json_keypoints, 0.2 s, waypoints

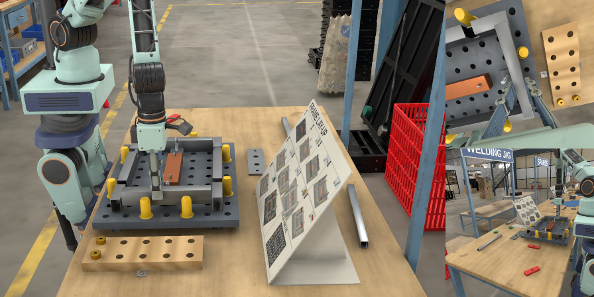R 304 -417 922, 0 1 -100, 0 -100 -1, 25. Base. Camera 465 -1492 1523, 0 91 -42, 100 -1 -2
{"arm": {"points": [304.3, -417.4, 1041.5, 304.2, -394.0, 921.7, 304.3, -439.4, 921.4]}, "base": [0.0, 0.0, 0.000]}

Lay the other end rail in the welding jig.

{"arm": {"points": [304.1, -417.4, 1037.5, 304.3, -399.9, 917.6, 304.3, -433.5, 917.4]}, "base": [-0.1, -0.2, 0.000]}
